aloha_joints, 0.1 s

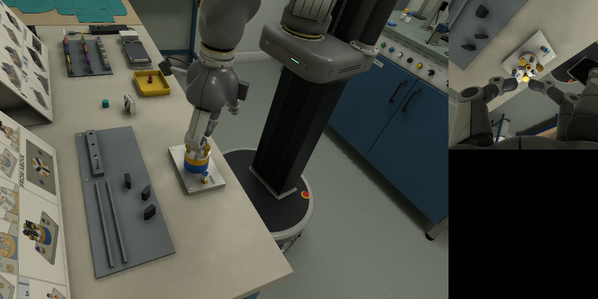R joints -41 32 -21 102 0 57 141, 558 229 962, 0 0 -100, -80 -60 0, 18, tips 0 -22 158, 30 124 157, 0 19 160, -30 122 160. Torso joints 774. Base. Camera 841 601 1357, -51 -55 -66, -81 56 16
[-0.724, 0.563, -0.373, 1.774, -0.006, 0.995, 2.459, 0.12, 0.000, -0.022, 0.158, 0.030, 0.124, 0.157, 0.000, 0.019, 0.160, -0.030, 0.122, 0.160, 0.774, 0.000, 0.000, 0.000]

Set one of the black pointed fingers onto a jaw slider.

[-0.629, 0.586, -0.293, 1.709, -0.066, 1.022, 2.142, 0.12, 0.000, -0.022, 0.158, 0.030, 0.124, 0.158, 0.000, 0.020, 0.161, -0.030, 0.126, 0.156, 0.774, 0.000, 0.000, 0.000]
